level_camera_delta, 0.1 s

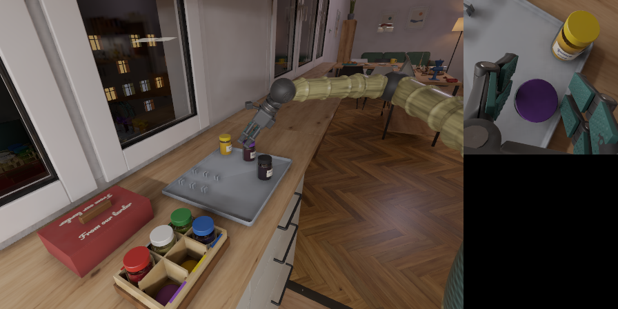R 43 360 828, -55 82 15, 27 0 96, 63. Base. Camera 1363, -2 46 89, 100 4 0

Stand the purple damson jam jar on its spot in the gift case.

R500503500500500500500 B500500500
